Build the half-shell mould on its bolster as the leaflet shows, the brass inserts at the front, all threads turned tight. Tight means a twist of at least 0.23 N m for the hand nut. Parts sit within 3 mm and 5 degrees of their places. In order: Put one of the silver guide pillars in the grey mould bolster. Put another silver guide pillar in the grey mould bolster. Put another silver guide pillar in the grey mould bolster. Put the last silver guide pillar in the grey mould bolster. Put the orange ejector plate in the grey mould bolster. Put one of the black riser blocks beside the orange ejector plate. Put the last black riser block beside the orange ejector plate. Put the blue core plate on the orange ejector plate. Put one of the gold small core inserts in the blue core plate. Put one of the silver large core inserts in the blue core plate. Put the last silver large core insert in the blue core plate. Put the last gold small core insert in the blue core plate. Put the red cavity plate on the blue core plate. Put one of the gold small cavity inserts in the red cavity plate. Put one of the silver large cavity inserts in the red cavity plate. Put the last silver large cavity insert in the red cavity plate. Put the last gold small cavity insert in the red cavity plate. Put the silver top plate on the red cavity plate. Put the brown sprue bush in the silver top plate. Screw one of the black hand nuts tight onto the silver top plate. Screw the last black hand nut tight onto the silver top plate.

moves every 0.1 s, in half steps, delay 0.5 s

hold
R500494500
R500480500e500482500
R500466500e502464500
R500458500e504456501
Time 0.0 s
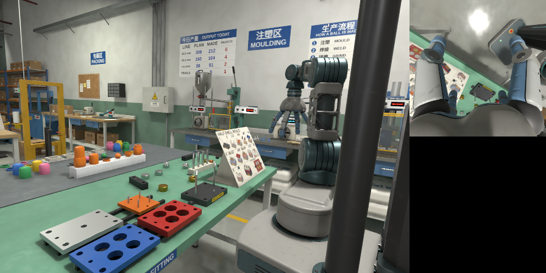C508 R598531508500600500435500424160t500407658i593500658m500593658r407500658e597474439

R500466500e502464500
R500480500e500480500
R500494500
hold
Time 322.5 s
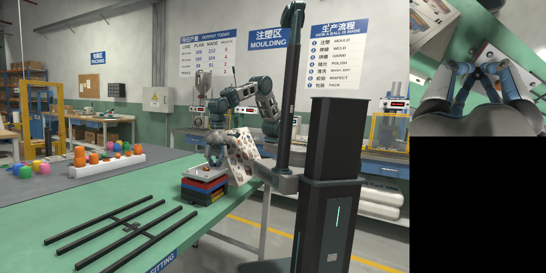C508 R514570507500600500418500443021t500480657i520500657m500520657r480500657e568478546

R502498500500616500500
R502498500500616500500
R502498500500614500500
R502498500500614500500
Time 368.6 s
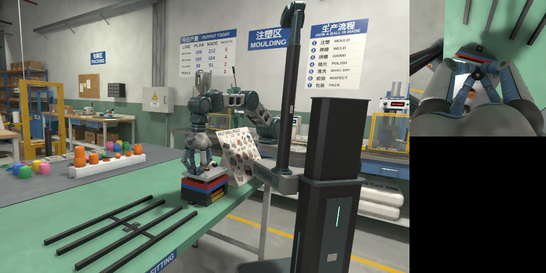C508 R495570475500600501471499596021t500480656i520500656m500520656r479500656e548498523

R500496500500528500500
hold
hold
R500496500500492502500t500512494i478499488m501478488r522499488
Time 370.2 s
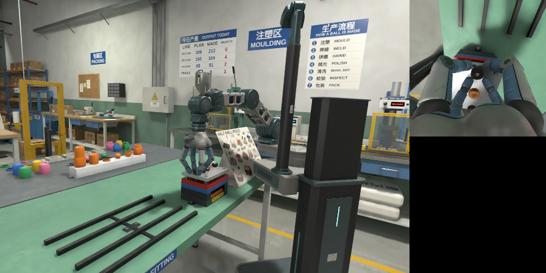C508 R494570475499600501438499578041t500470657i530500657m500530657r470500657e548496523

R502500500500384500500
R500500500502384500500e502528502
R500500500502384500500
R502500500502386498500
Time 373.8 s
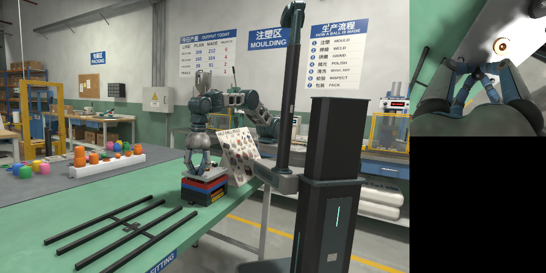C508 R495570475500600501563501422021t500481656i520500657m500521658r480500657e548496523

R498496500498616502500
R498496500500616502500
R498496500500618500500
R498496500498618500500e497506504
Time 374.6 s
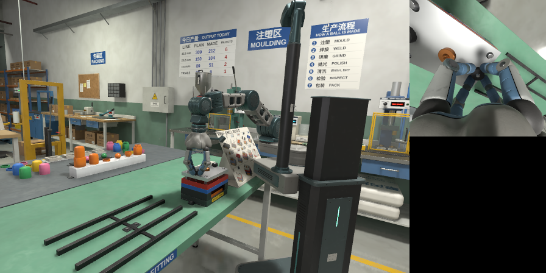C508 R495570475500600501411500454021t500481656i520500657m500521657r480500657e548497523

R498496502500616502500
R498496502500618502500
R498496502498616502500
R498496502498616502500
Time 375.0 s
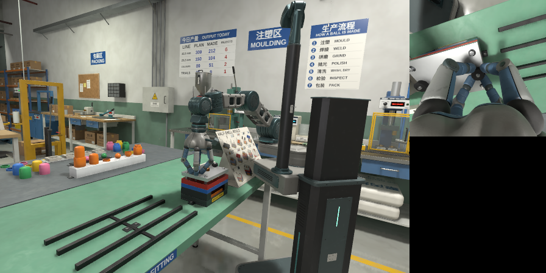C508 R495570475500600501403500524021t500481656i520500657m500521657r480500657e548498523

R498496502500616502500
R500496502500616500500
R500496502498616500500
R500496502498610502500
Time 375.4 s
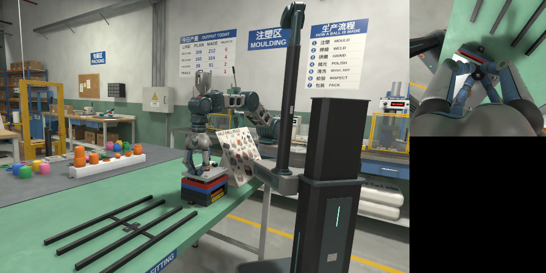C508 R495570475500600501462499592021t500481656i520500657m500521657r480500657e548499523

R500496502500572502500
hold
Rt500516492i472501483m500470482r528501483
Rt500513494i476501487m500474486r524501487
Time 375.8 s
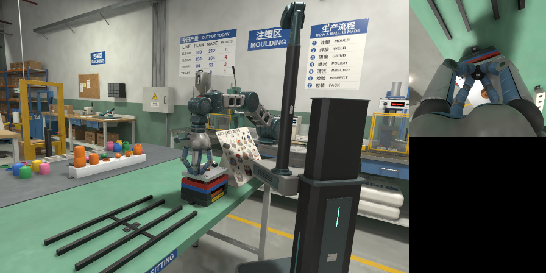C508 R495570475500600500542500591021t500481656i520500657m500521657r480500657e548499523

Rt500516492i473501484m500471483r527501484
R500498502500496500500t500508496i486501493m500485492r515501493
R500498502500488500500t500500499i499500500m500499500r501500500
R500498502500462500500t500498500i502500500m500502500r498500500
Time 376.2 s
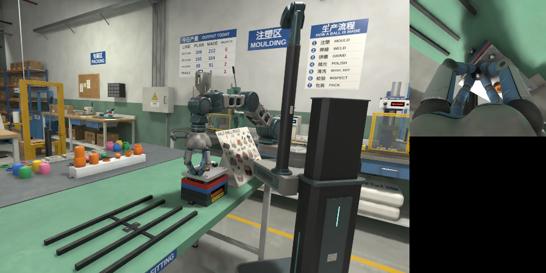C508 R495570475500600501560500580021t500480657i520500657m500521658r479500657e548499523

R500498502500424500500t500496500i504500500m500504500r496500500
R500498500500394500500t500492500i508500499m500508499r493500499
R502500500500384500500t500491500i508500500m500508499r493500499
R502500500502384498500t500494500m500505499
R502500500502384498500t500498501m500501500r498500500
R500500498500384500500
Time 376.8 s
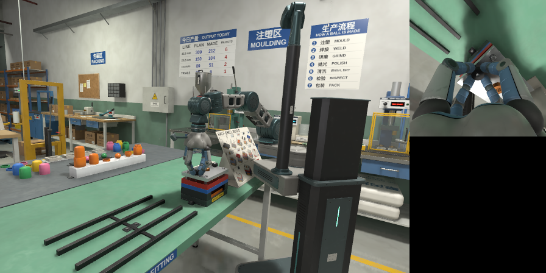C508 R494570475500600500537500593027t500477657i522500657m500524658r476500658e548498523

R500500500500384500500
R500500500500384500500
R500500500500384498500
R500500500500386498500
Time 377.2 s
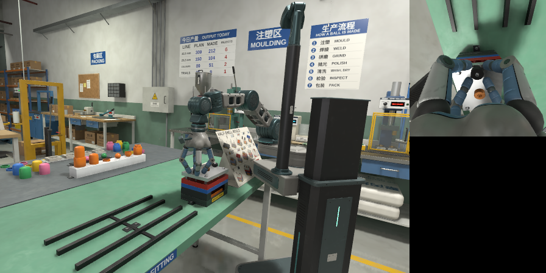C508 R494570475500600501456499590042t500469657i530500657m500531657r469500657e548497523

R502498500502386500500e502522502
R502500500500384500500
R502500500500384500500
R498500500500384500500
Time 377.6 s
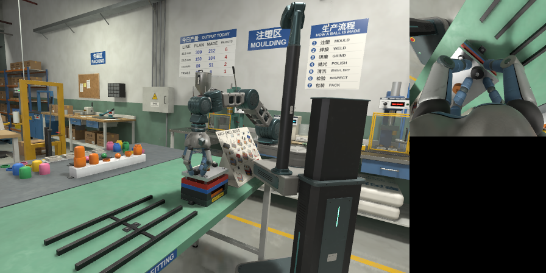C508 R494570475500600500404500528041t500470658i530500657m500530657r470500657e547495523

R500500498502384500500
R502500500502386500500e500504498
R502500500502386500500
R500500502500384498500
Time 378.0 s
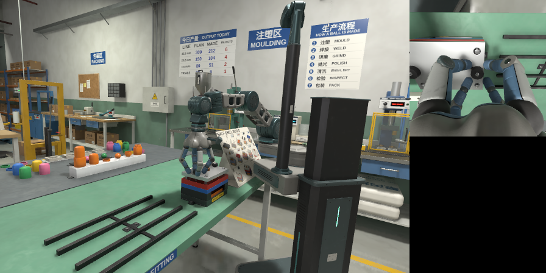C508 R495570475500600500414500448041t500470658i530500657m500530657r470500657e548498524

R500498500500384498500
R500500500500384500500
R500500500500384500500
R500498500500386500500
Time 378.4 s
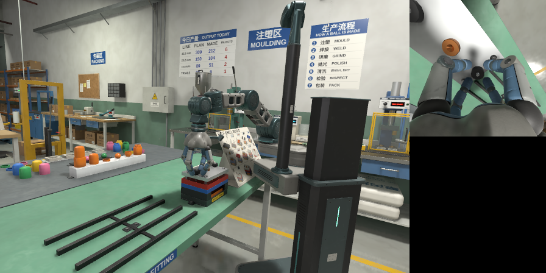C508 R495570475500600501470500405041t500470658i530500657m500530657r470500657e548498523

R500500500502386500500e504500499
R502500500502384500500
R502500500500384500500
R498498500500384500500e502502502
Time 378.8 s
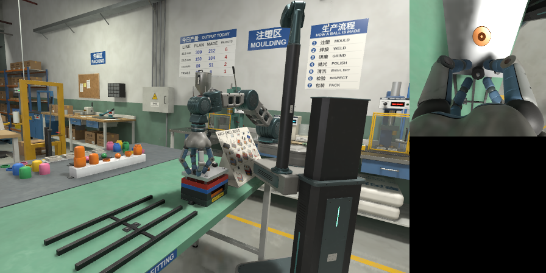C508 R495570475500600500550500414041t500470658i530500657m500530657r470500657e547496523

R500500500500384500500
R502500500500410500500
R500500500500454500500
hold
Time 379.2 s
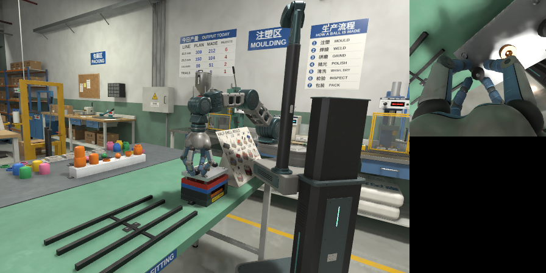C508 R495570475500600501599500489041t500470658i530500657m500530657r470500657e548496523

hold
hold
R500498500500508500500t500512500i489500500m500488500r511500500
R500498500500522500500
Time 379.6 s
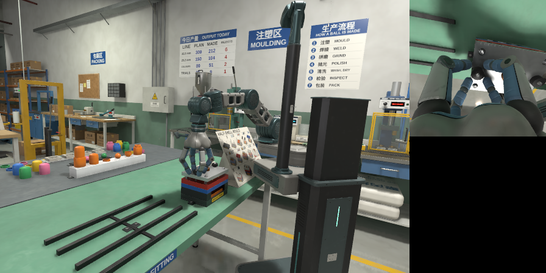C508 R494570475500600500588500548041t500470658i530500657m500530657r470500657e548496523

R500500500500558500500t500508500i489500500r511500500
R500500500500592500500t500503497i494500497m500493496r506500497
R500500500500610502500t500510493i484500490m500482489r516500490e502506500
R500500500500616502500t500516490i476500484m500473483r525500484
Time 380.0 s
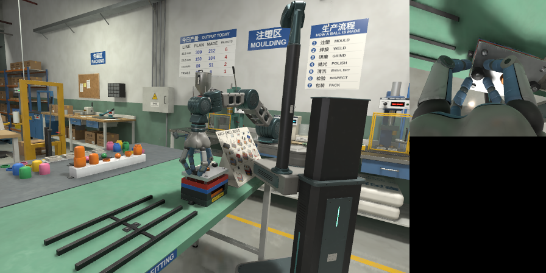C508 R494570475500600501588500548040t500470658i530500657m500530657r470500657e548496523

R500498500500616502500t500517491i474500484m500472483r526500484
R500496500498616500500t500517491i474500484m500472483r527500484
R500496500498616500500m500472482r527500483
R500496500500616502500e500504498
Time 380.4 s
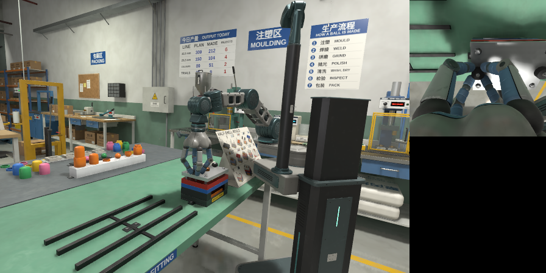C508 R495570475500600501600500503024t500479657i521500657m500522658r478500658e548496523

R498496500500616502500
R498496500500616502500
R498496500498616500500
R498496500498616500500
